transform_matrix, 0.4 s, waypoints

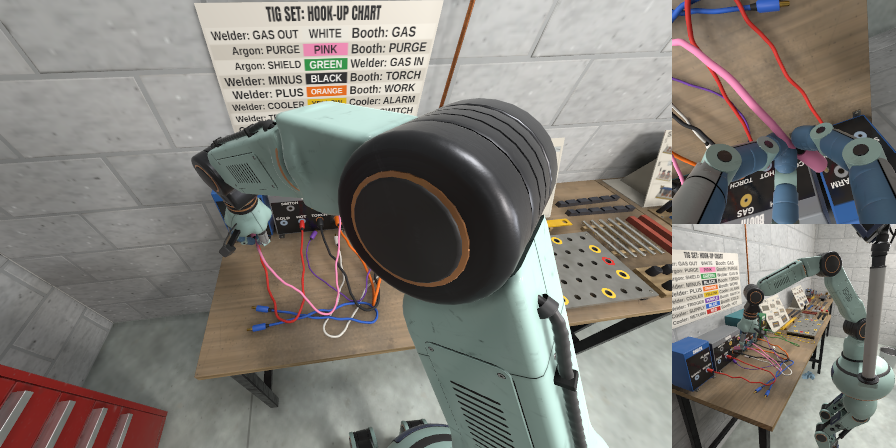R 468 336 223, 22 4 -97, 75 63 20, 1, tips 0 -5 147, 14 8 146, -4 4 148. Base. Head -8 46. Camera 52 199 685, 69 -10 -72, -14 -99 0
matrix: -0.619 0.753 0.222 0.468 0.777 0.628 0.036 0.336 -0.112 0.195 -0.974 0.223; gripper: 0.001; thumb: 0.000 -0.005 0.147; index: 0.014 0.008 0.146; middle: -0.004 0.004 0.148
base: 0.000 0.000 0.000
head: -0.138 0.803

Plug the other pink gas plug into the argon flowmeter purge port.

matrix: -0.509 0.825 0.247 0.431 0.852 0.523 0.008 0.267 -0.122 0.214 -0.969 0.292; gripper: 0.036; thumb: 0.000 0.021 0.128; index: -0.018 -0.011 0.121; middle: 0.030 -0.018 0.115
